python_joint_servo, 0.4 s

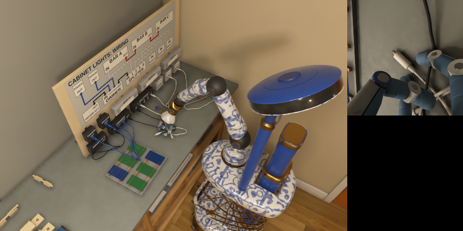R joints -3 25 -7 118 63 41 61, 517 111 22, 24 52 -82, -35 -74 -58, 38, tips 0 28 103, 22 13 146, -23 13 146. Torso joints 477. Base. Camera -148 904 1360, 38 -53 -76, -82 -57 0
arm.servo_j([-0.051, 0.443, -0.121, 2.068, 1.093, 0.710, 1.064])
arm.gripper.move(0.038)
arm.move_thumb(0.000, 0.028, 0.103)
arm.move_index(0.022, 0.013, 0.146)
arm.move_middle(-0.023, 0.013, 0.146)
torso.move(0.477)
base.move(0.000, 0.000, 0.000)

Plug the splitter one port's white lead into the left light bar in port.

arm.servo_j([-0.048, 0.443, -0.123, 2.068, 1.089, 0.713, 1.064])
arm.gripper.move(0.039)
arm.move_index(0.023, 0.014, 0.146)
arm.move_middle(-0.022, 0.013, 0.147)
